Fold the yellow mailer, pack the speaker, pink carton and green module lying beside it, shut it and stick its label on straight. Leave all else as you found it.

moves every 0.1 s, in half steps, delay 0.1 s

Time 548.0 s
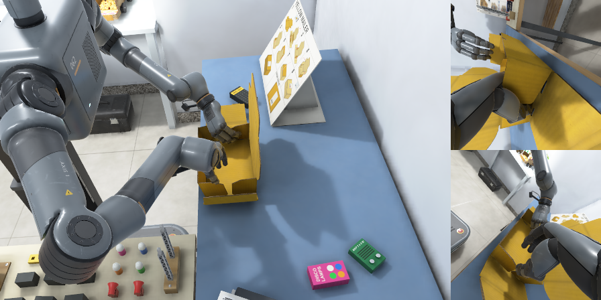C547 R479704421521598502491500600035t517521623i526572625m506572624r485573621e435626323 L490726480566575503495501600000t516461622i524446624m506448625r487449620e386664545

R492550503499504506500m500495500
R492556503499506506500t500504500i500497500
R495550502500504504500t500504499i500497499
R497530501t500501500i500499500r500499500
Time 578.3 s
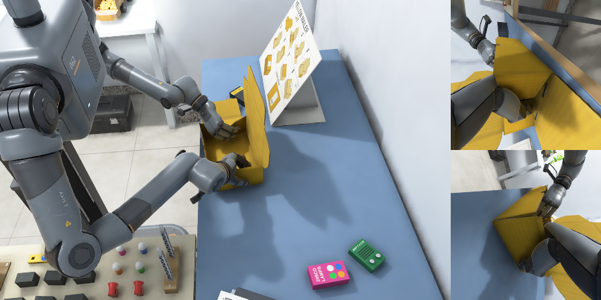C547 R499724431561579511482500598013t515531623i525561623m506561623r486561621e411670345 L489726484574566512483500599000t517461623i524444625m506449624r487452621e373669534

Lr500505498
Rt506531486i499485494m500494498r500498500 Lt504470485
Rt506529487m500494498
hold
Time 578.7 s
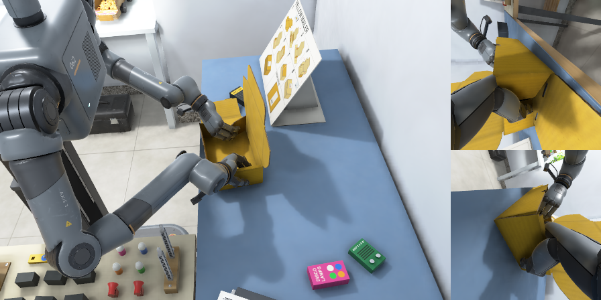C547 R499724431561579511483500598006t514535622i525558623m506558622r486559621e411670345 L489726484574566512483500599000t517460622i524445625m506449624r487452621e373669535

hold
R499504511502498492500 L497518501
R500504513504496484500
R497506514504496479500
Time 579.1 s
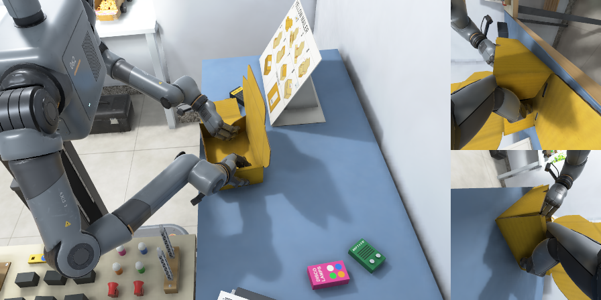C547 R499724431564576512482500598006t514535622i524557622m506558622r486559621e410670345 L489726484574566513483500599000t517460622i524445624m506449624r487453620e373669534

R496508512505498478500
Rt506530487i499488495
Rt505532485i499490495
Lm500509495r500505497
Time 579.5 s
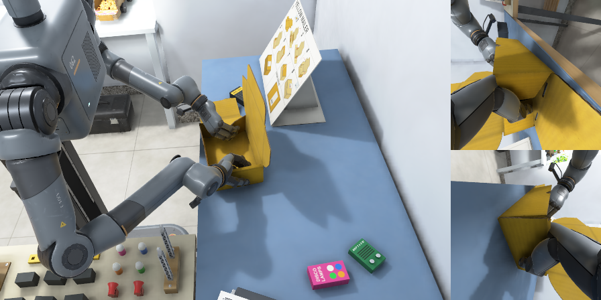C547 R499724431570570512482500598005t516534622i524556622m506556622r486559621e406671346 L489726484574566513483500599000t517460622i524445624m506449624r487453620e373669534

hold
Ri499490496 L500518500
hold
R497512510504496491500
R497514510504496487500
R498516508505496482500
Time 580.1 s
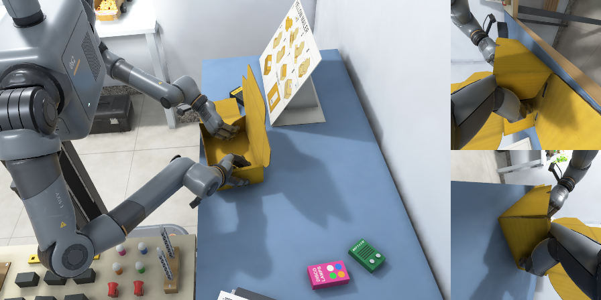C547 R499724431571569513482500598005t516534622i524555622m506556622r486559621e406671346 L489726484574566513483500599000t517460623i524445624m506449624r487453620e373669534

R498518508505496480500
R496522507505496480500m500498499
R496522507505494480500
Rt503532485
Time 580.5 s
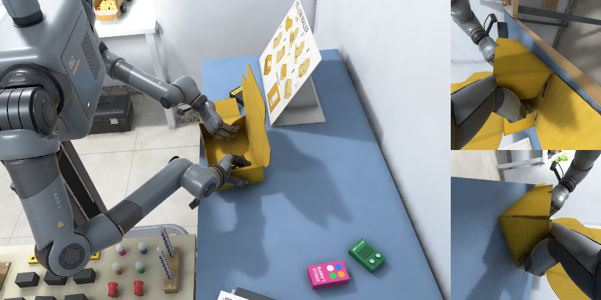C547 R500723431574566513483501598004t518534623i524554622m506555621r486559621e404672347 L489726485574566513483500599000t518460622i524445624m506449624r487453620e373669534

R496522507505494485500
R496522507
hold
hold
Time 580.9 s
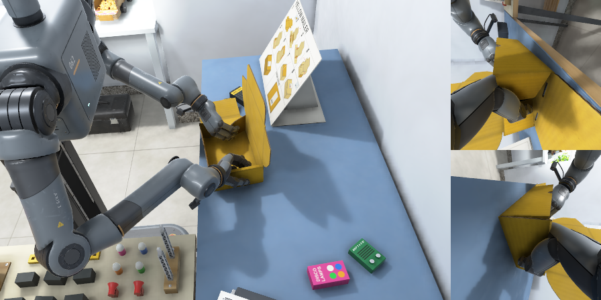C547 R500723431574566512483501599004t518534623i524554622m506555622r486559621e404672347 L489726485574566513483500599000t518460622i524445624m506449624r487453620e373669534

hold
R496524509506494483500t503530487i499493497m500499499
R496524509507494481500t502524491i500497499m500501500
Rt501520493i500499500m500502501
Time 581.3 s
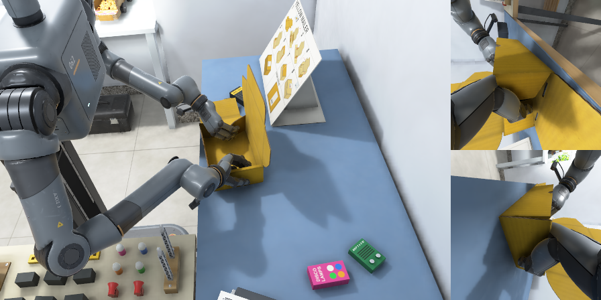C547 R500723431575565513483500599005t519534623i524554622m506556621r486559621e403672347 L489726485574566513483500599000t518460623i524445624m506449624r487453620e373669534

Rt500517494i500501500m500502501
Rt500515495i500502500m500503501
Rt500514496
Rt499513497i500502501m500502501
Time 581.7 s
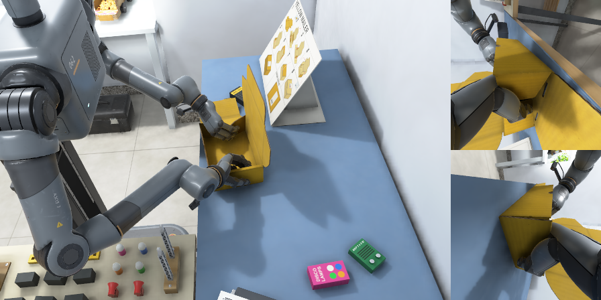C547 R500723432575564513483500598009t519532623i524556622m506559623r486559621e403672347 L489726484574566513483500599000t518460623i524445624m506449624r487453620e373669534

Rt499512497i500502501
R497526505503494486500i500502501
hold
Rt499513496
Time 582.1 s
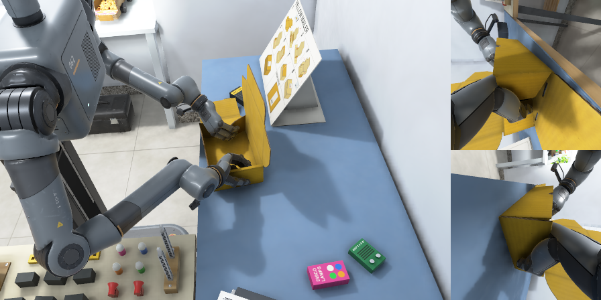C547 R499723432576564514482500598012t519530624i525558623m506560623r486559621e404672347 L489726485574566513483500599000t518460623i524445624m506449624r487453620e373669534

hold
Rt499512496
hold
Ri500501500m500501500
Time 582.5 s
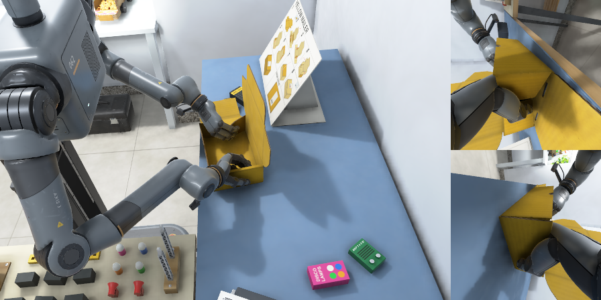C547 R499723432576564514481500598013t518530624i525558623m506560623r486559621e404672347 L489726485574566513483500599000t518460623i524445624m506449624r487453620e373669534

hold
hold
hold
Rt499512497
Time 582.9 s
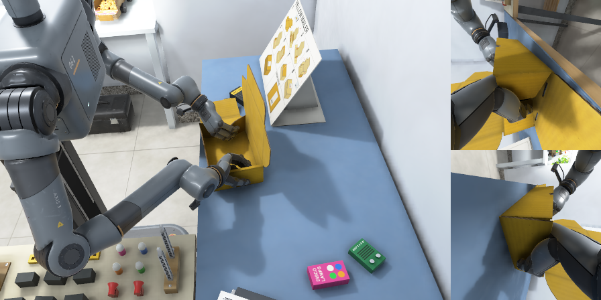C547 R499723432576564514481500598014t518530623i525559623m506561623r486559621e404672347 L489726485574566513483500599000t518460623i524445624m506449624r487453620e373669534

Lt504470485r500506497
hold
hold
hold
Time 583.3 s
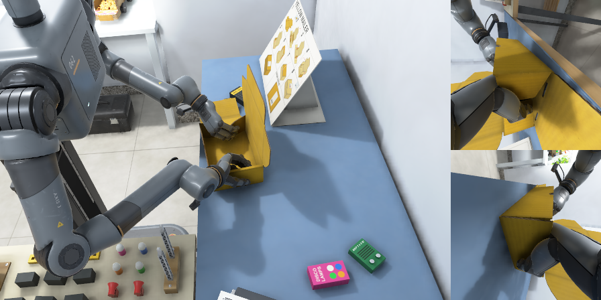C547 R499723432576564514481500598014t518530624i525559623m506561623r486559621e404672347 L489726484574566513483500599000t518460623i524445624m506449624r487453620e373669534

hold
hold
hold
hold
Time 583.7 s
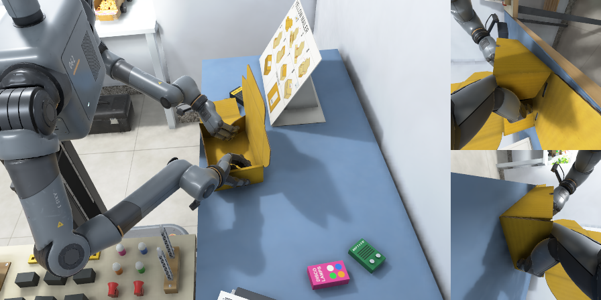C547 R499723432576564514481500598014t518530624i525559623m506561623r486559621e404672347 L489726484574566513483500599000t518460623i524445624m506449624r487453620e373669534

hold
hold
hold
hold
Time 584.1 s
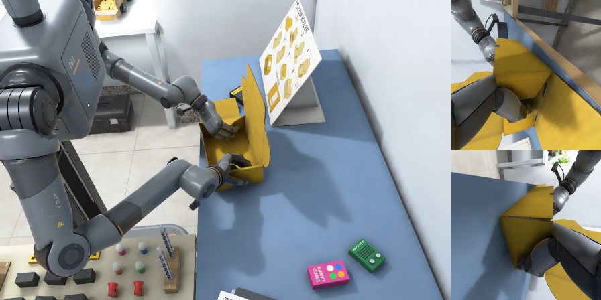C547 R499723432576564514481500598014t518530624i525559623m506561623r486559621e404672347 L489726484574566513483500599000t518460623i524445624m506449624r487453620e373669534

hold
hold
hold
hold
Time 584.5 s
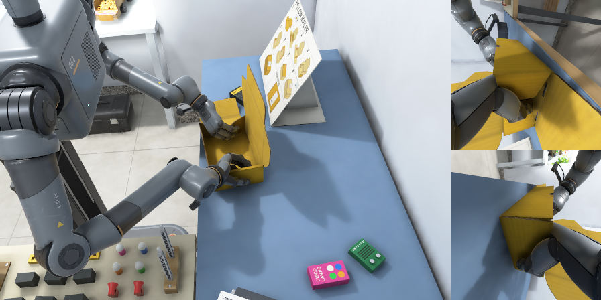C547 R499723432576564514481500598014t518530624i525559623m506561623r486559621e404672347 L489726484574566513483500599000t518460623i524445624m506449624r487453620e373669534

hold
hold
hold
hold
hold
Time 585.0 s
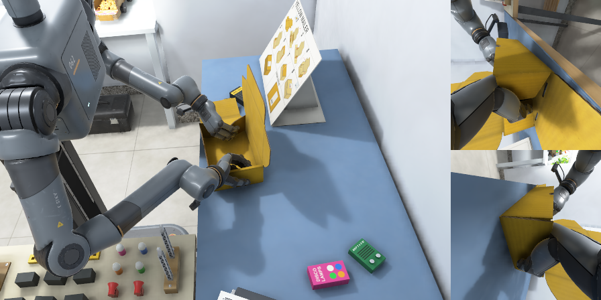C547 R499723432576563514481500598014t518530624i525559623m506561623r486559621e404672347 L489726484574566513483500599000t518460623i524445624m506449624r487453620e373669534

Lm500508496r501507496
hold
hold
hold
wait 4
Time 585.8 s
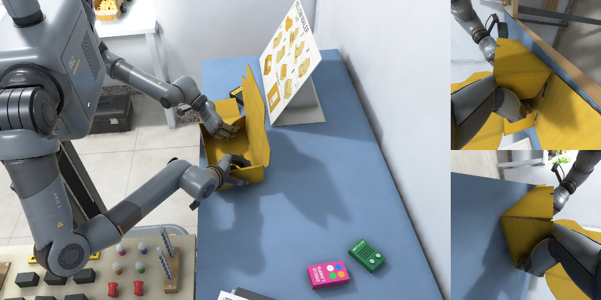C547 R499723432576563514481500598014t518530624i525559623m506561623r486559621e404672347 L489726484574566513483500599000t518460623i524445624m506449624r487453620e373669534

hold
hold
hold
hold
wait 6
